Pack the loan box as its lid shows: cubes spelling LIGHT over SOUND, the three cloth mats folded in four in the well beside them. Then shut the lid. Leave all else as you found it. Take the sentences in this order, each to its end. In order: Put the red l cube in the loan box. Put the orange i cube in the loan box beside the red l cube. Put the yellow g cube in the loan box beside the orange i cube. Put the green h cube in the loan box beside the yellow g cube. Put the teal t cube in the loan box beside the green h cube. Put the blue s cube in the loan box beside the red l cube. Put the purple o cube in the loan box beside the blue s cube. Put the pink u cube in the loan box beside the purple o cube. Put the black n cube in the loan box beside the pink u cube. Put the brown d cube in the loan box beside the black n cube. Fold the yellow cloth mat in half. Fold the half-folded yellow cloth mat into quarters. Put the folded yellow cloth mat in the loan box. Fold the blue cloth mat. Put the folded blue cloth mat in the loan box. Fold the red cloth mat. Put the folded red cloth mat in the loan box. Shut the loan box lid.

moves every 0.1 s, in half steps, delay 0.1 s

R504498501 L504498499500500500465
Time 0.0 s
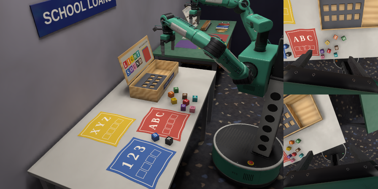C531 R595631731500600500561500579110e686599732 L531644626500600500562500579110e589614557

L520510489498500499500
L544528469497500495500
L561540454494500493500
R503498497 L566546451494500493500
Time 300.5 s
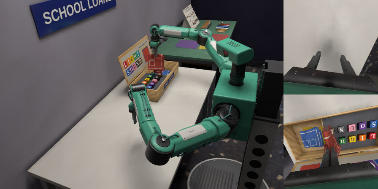C531 R514676692500600500459500409003e604637675 L482702511500600500591500458059e505664422

hold
hold
hold
R507510513
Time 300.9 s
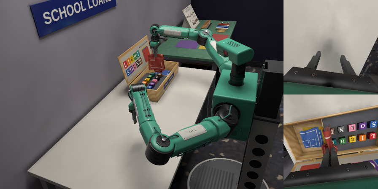C531 R514676693500600500459500409003e604637675 L482702511500600500591500458059e505664422

R515520527
R518528533
R515532527
R511536520
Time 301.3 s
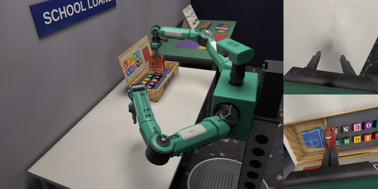C531 R516681698500600499459500409003e605640677 L482702511500600500591500458059e505664422

R510538516e506512507
R510540516
R510538516
R513538517
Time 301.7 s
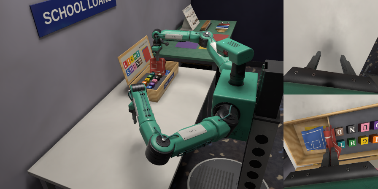C531 R518690702500600500459500409003e607643679 L482702511500600500591500458059e505664422

R511536520
R514532523
R515530527
R515528529
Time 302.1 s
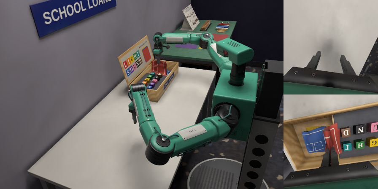C531 R520698707500600500459500409003e609647681 L482702511500600500591500458059e505664422

R517526529
R518526531
R518526531
R516528531
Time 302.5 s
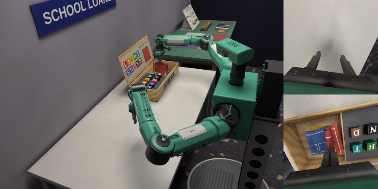C531 R523704713500600499459500409003e611650683 L482702511500600500591500458059e505664422

R516528531
R516528531
R517528529
R517530529
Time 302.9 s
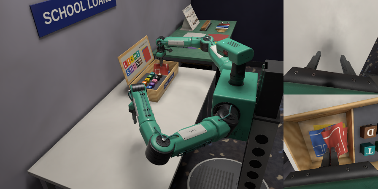C531 R526710720500600499459500409003e612654685 L482702511500600500591500458059e505664422

R515528529
R515530527
R515530527
R515532527
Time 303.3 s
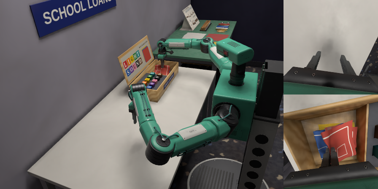C531 R529717726500600499459500409003e613657686 L482702511500600500591500458059e505664422

R515532525e494512500
R515532525
R514528523
R510518516
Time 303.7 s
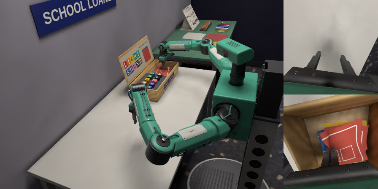C531 R532724732500600499459500409003e612660686 L482702511500600500591500458059e505664422

hold
R501496498502500501500
hold
hold
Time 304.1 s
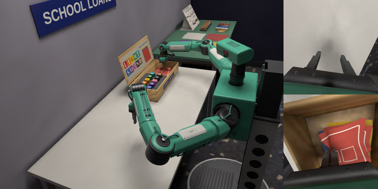C531 R533726734500600500459500409003e613662687 L482702511500600500591500458059e505664422

hold
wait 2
R499496496
hold
hold
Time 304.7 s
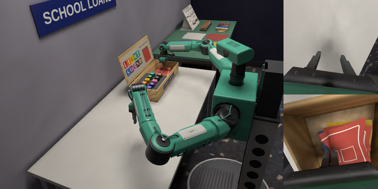C531 R532726734500600500459500409003e613661687 L482702511500600500591500458059e505664422

hold
R502498500500500500540
R502498500500500500540
R501498498500500500540
R501498498500500500521
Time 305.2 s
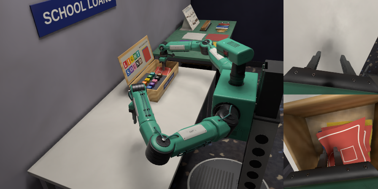C531 R532726734500600500459500409029e613662687 L482702511500600500591500458059e505664422

hold
hold
R504498499
R504498501
R505496505
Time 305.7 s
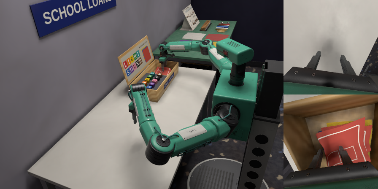C531 R533726734500600500459500409050e613662687 L482702511500600500591500458059e505664422

R506496507
R506490507
R503480505
R502460501
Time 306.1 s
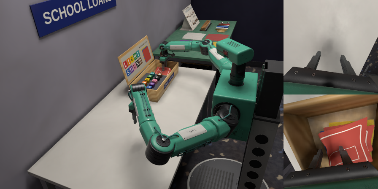C531 R533725735500600500459500409050e613662687 L482702511500600500591500458059e505664422

R501438498
R501422496
R498418492
R494422483
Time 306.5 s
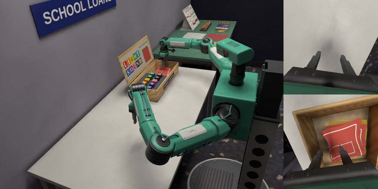C531 R533714735500600500459500409050e613658686 L482702511500600500591500458059e505664422

R488430470
R488450470
R494474483
R501494496
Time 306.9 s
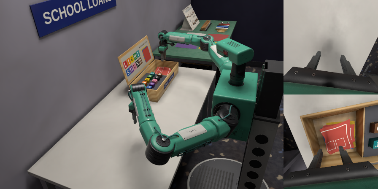C531 R531700731500600500459500409050e612652684 L482702511500600500591500458059e505664422

hold
hold
hold
hold
R501492498e491490496 L501492498e499492502
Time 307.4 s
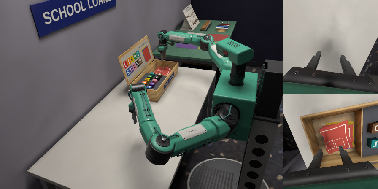C531 R531700731500600500459500409050e612652684 L482702511500600500591500458059e505664422

R501482498e491480496 L502482500e499482502
R501470498e491472498 L502472500e499472502
R503462497e491466498 L501462498e497464503
R501452498e491462498 L501452498e497460505
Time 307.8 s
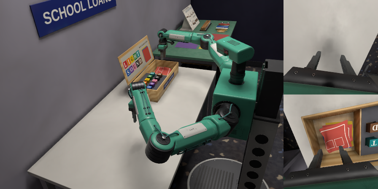C531 R531696730500600500459500409050e611648683 L482698511500600500591500458059e505660422

R501448498e489460499 L501450498e497458505
R501450498e489458499 L502452500e497456505
R502456500e491460498 L502456500e497458503
R502458500e491460498 L502456500e497458503
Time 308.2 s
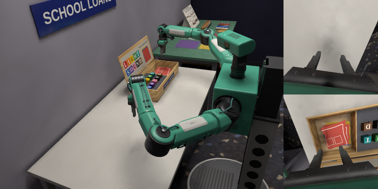C531 R531686730500600500459500409050e611639683 L482688511500600500591500458059e505651422

R501456498e491460498 L501456498e499458502
R501458498e491462498 L501458498e499460502
R501460498e491462498 L501462498e497462503
R503458497e491462498 L502460500e497460503
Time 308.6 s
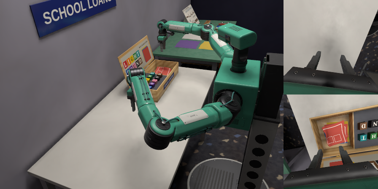C531 R531677730500600500459500409050e611630683 L482679511500600500591500458059e505642422

R501460498e492466500 L502462500e497462503
R501458498e492464500 L502460500e497462503
R502458500e491460498 L501458498e499458502
R503456497e491460498 L501456498e499458502
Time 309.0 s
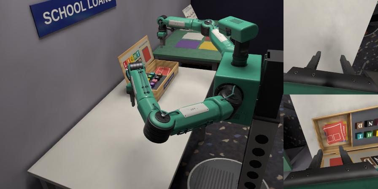C531 R531669730500600500459500409050e611622683 L482671511500600500591500458059e505634422

R503460497e491464498 L501460498e497462503
R501462498e491464498 L502462500e497464503
R502460500e491464498 L502462500e497462503
R501458498e491464498 L502460500e497462503
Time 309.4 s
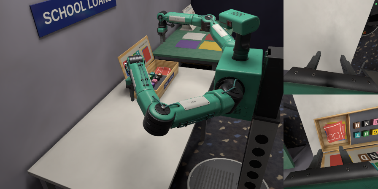C531 R531661730500600500459500409050e611613683 L482663511500600500591500458059e505626422

R503460497e491464498 L501460498e497464503
R503460497e491466498 L501462498e497464503
R501464498e492466500 L501466498e499464502
R501474498e492470502 L503474497e498468500
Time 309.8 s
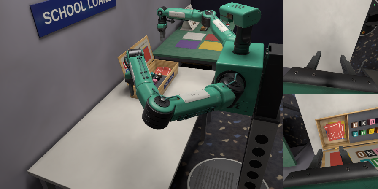C531 R531653730500600500459500409050e611605683 L482655511500600500591500458059e505618422

Re492484500 Le496482501
hold
hold
L500496500
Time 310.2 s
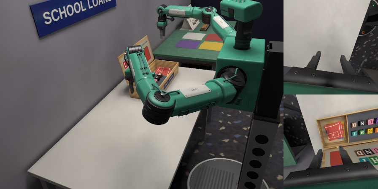C531 R531650730500600500459500409050e612601684 L482652511500600500591500458059e505613422

hold
R503494497
R497494488500490500500
R489492474500474500500
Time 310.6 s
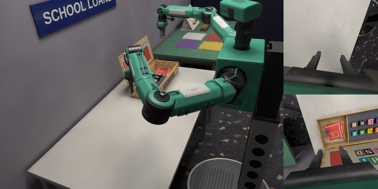C531 R531650730500600500459500409050e612601684 L482652511500600500591500458059e505613422

R485490465500464500500
R485490463500462500500
R485490463500462500500
R485490463500460500500
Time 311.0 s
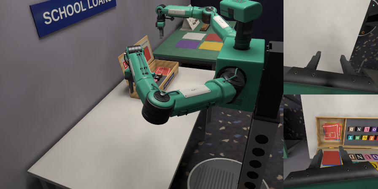C531 R528648724500600500480500402050e612600683 L482652511500600500591500458059e505613422

R485490463500460500500
R483492465500462500500
R483490463500462500500
R485490463498462500500
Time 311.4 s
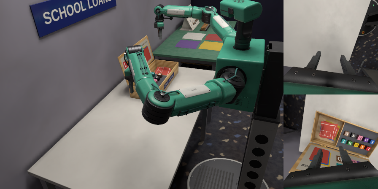C531 R524647717500600500509500400050e611600683 L482652511500600500591500458059e505613422

R485490465498462500500
R485492465500462500500
R485492465500462500500e484490492
R485492463500462500500
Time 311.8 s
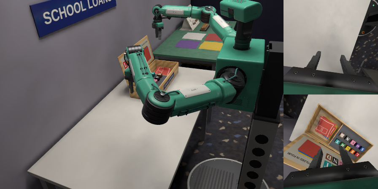C531 R520645710500600500537500407050e609599682 L482652511500600500591500458059e505613422

R483490463500462500500
R483490463500462500500
R485490465500462500500
R485492465500462500500
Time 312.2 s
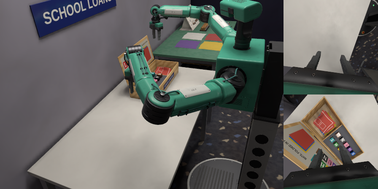C531 R516644702500600500562500421050e607597681 L482652511500600500591500458059e505613422

R485492465498462500500
R485492465498462500500
R485492465500462500500
R485492463500462500500
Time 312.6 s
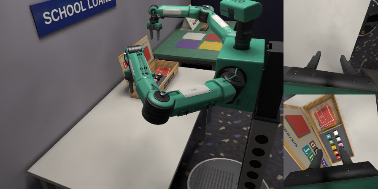C531 R513643695500600500581500442050e604597680 L482652511500600500591500458059e505613422

R485492463500462500500
R485492463500462500500
R485492465500462500500e479494489
R485494465500462500500e478492487
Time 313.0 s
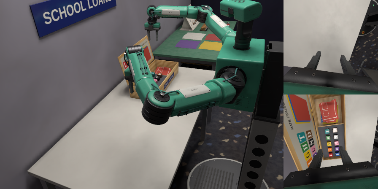C531 R509641687500600500594500467050e601597678 L482652511500600500591500458059e505613422

R485494463500462500500
R485494463500462500500
R485494463498462500500
R485494463498462500500
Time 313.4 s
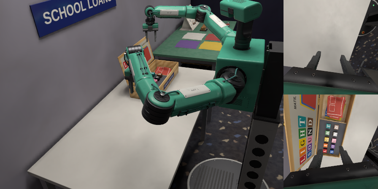C531 R505640679500600500600500495050e598595676 L482652511500600500591500458059e505613422

R485494463500462502500
R485494465500462502500
R485494465500462500500
R485494463500462500500
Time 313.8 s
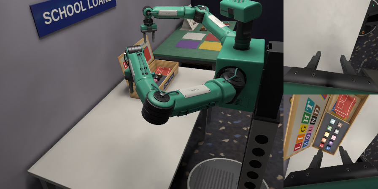C531 R502639672500600500597500523050e594596675 L482652511500600500591500458059e505613422

R485494463500462500500
R485494463500462500500
R485494463500462500500
R485494465500462500500e473496482
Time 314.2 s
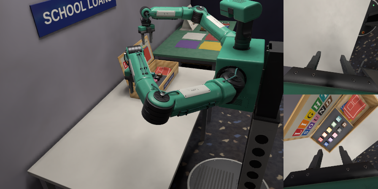C531 R498638664500600500587500550050e590596672 L482652511500600500591500458059e505613422

R485494465498462500500e473496482
R485494463498462500500
R485494465500462500500
R485494465500462500500
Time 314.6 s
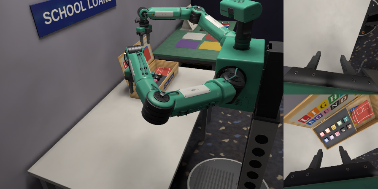C531 R494637656500600500569500572050e585595669 L482652511500600500591500458059e505613422

R485494465500462500500
R485494463500462500500
R491496473500474500500
R499498488500488502500
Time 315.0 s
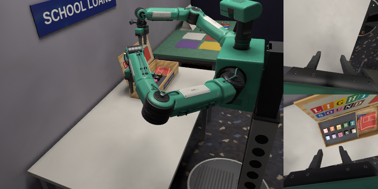C531 R490637649501600500546500589050e580595666 L482652511500600500591500458059e505613422

hold
hold
hold
R502498500
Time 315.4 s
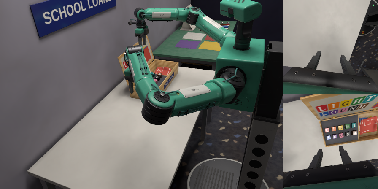C531 R490636647500600500541500591050e580595665 L482652511500600500591500458059e505613422

hold
R502498501
hold
hold
